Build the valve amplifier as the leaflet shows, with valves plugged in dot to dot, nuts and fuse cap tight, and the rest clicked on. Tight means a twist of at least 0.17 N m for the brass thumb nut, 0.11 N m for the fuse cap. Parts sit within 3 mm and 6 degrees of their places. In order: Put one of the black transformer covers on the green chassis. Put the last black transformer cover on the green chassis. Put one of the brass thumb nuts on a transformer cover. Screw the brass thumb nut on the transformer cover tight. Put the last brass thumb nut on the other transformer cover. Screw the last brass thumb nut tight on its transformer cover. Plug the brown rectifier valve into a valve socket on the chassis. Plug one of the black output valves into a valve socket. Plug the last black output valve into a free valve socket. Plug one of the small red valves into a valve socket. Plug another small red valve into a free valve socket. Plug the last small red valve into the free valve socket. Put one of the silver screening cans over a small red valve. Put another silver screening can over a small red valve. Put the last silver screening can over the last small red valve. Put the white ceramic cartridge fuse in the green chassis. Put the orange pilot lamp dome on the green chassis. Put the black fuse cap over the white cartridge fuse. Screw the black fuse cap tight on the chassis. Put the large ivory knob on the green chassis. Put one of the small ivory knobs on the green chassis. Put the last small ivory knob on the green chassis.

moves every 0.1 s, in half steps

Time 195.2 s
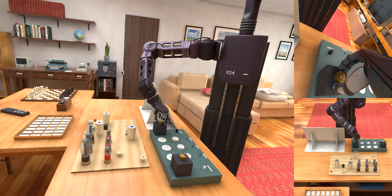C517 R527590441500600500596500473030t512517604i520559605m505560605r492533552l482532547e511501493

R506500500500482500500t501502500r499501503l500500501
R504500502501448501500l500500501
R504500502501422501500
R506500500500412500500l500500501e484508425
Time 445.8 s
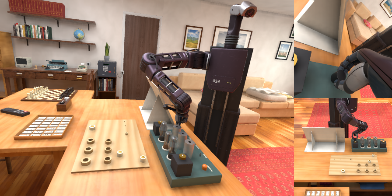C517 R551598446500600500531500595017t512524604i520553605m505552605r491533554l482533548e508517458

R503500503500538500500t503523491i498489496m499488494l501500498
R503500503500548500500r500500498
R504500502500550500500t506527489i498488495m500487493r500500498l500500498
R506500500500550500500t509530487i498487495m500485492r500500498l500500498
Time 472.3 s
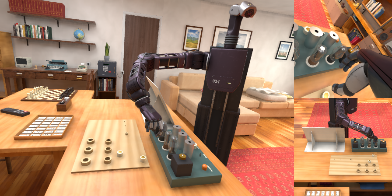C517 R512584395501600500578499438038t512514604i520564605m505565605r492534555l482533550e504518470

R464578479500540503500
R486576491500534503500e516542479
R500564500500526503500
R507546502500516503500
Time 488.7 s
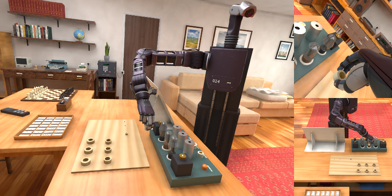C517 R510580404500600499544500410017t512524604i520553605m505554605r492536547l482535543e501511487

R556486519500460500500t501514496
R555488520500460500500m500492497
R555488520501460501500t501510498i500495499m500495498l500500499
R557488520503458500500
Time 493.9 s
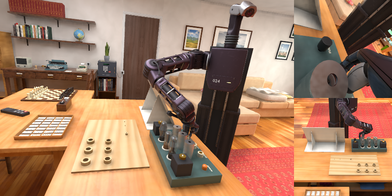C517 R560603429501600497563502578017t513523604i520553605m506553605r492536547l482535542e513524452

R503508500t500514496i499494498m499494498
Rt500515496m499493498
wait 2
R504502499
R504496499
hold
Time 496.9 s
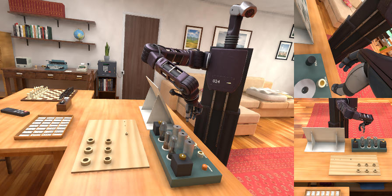C517 R560576429501600496563502578038t513514604i520564605m505565606r492534555l482533550e510505454

R504474502
hold
hold
hold
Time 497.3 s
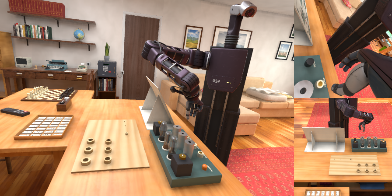C517 R560574429501600497563502578038t513514604i520564605m505565606r492534555l482533550e510501454

hold
hold
hold
hold
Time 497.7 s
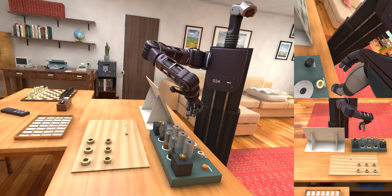C517 R560574429501600497563502578038t513514604i520564605m505565606r492534555l482533550e510501454

hold
hold
hold
hold
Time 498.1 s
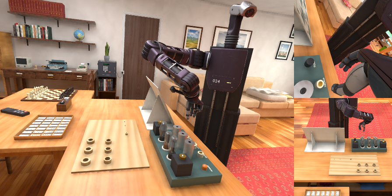C517 R560574429501600497563502578038t513514604i520564605m505565606r492534555l482533550e510501454

done
